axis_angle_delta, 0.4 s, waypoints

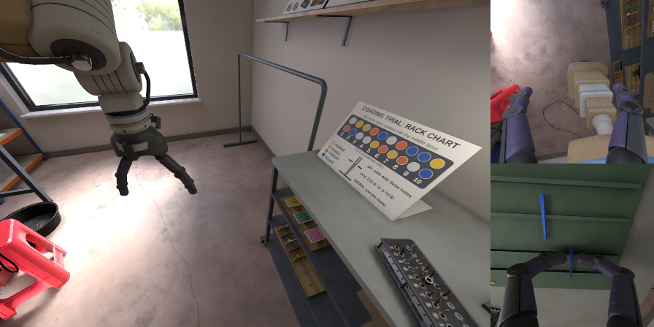R 37 -709 848, 0 0 -100, -96 -27 0, 14, tips 0 -16 130, 0 14 130. L 400 177 1058, 0 0 -100, 0 -100 0, 126, tips 0 75 146, 0 -74 147. Base. Head -2 36. Camera 111 -6 1336, 81 -2 -59, -3 -100 0

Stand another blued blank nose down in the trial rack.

right position: 0.0 0.0 -1.2; rotation: -0.18 -0.81 0.56 0.7; gripper: 1.4; thumb: 0.0 0.0 0.0; index: 0.0 0.0 0.0
left position: 0.1 0.0 0.0; rotation: -0.71 -0.70 0.05 0.1
base: 0.0 0.0 0.0
